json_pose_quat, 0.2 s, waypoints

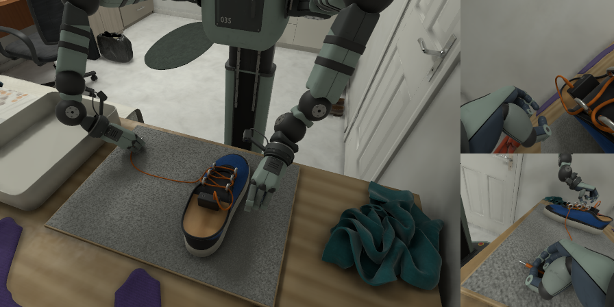R 448 -211 14, -50 8 -86, 18 98 -1, 0, tips 15 30 90, 16 44 92, 6 37 56, -8 35 50. L 632 181 115, 54 -17 -83, -84 0 -54, 7, tips 15 -25 91, 15 -54 92, 5 -36 62, -8 -34 55. Base. Camera 939 224 582, -68 -19 -71, -30 95 3
{"right": {"position": [0.448, -0.211, 0.014], "rotation": [0.261, -0.088, -0.961, -0.020], "gripper": 0.000, "thumb": [0.015, 0.030, 0.090], "index": [0.016, 0.044, 0.092], "middle": [0.006, 0.037, 0.056], "ring": [-0.008, 0.035, 0.050]}, "left": {"position": [0.632, 0.181, 0.115], "rotation": [0.141, -0.659, 0.692, -0.260], "gripper": 0.007, "thumb": [0.015, -0.025, 0.091], "index": [0.015, -0.054, 0.092], "middle": [0.005, -0.036, 0.062], "ring": [-0.008, -0.034, 0.055]}, "base": [0.000, 0.000, 0.000]}

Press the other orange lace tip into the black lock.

{"right": {"position": [0.449, -0.208, 0.048], "rotation": [0.252, -0.087, -0.964, -0.022], "thumb": [0.015, 0.032, 0.089], "index": [0.016, 0.042, 0.090], "ring": [-0.008, 0.035, 0.051]}}
